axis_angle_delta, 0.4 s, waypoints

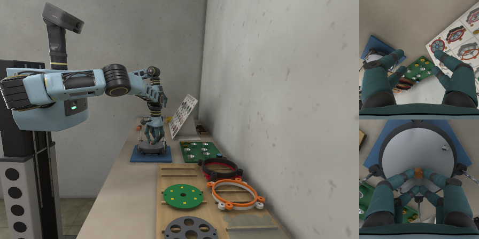R 437 140 75, -1 2 -100, -76 65 2, 13, tips 19 -15 131, 19 14 131, -19 6 130, -19 -6 130. L 435 410 213, 20 -17 -97, 66 75 0, 53, tips 18 35 131, 19 -35 131, -19 -34 131, -19 34 131. Base. Camera 535 -846 422, 3 97 -23, 100 -2 5

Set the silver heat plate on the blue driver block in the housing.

right position: 0.0 0.0 -0.1; gripper: 3.7; thumb: 0.0 -1.3 0.0; index: 0.0 1.2 0.0; middle: 0.0 1.7 0.0; ring: 0.0 -1.7 0.0
left position: 0.0 0.0 0.0; gripper: 5.3; thumb: 0.0 0.0 0.0; index: 0.0 -0.1 0.0; middle: 0.0 0.0 0.0; ring: 0.0 -0.1 0.0
base: 0.0 0.0 0.0
